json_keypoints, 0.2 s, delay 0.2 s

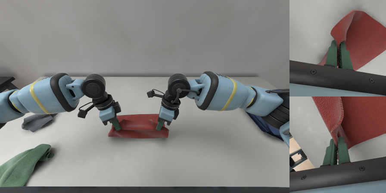R 406 -64 905, -24 24 -94, 91 -27 -30, 5. L 408 121 904, -24 -24 -94, 91 27 -30, 5. Base. Head 0 46. Camera 192 0 1318, 70 0 -72, 0 -100 0
{"right": {"points": [435.4, -93.1, 1018.0, 394.8, -60.8, 909.1, 417.7, -67.5, 901.4]}, "left": {"points": [436.5, 150.7, 1016.7, 419.4, 124.8, 900.1, 396.4, 117.8, 907.7]}, "base": [0.0, 0.0, 0.000], "head": [0.001, 0.798]}

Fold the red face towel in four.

{"right": {"points": [471.3, -93.1, 1001.2, 425.2, -57.6, 895.8, 442.1, -64.8, 887.8]}, "left": {"points": [468.6, 156.2, 1000.5, 442.7, 129.4, 885.8, 422.2, 120.4, 895.1]}, "base": [0.2, 0.0, 0.000], "head": [0.001, 0.799]}
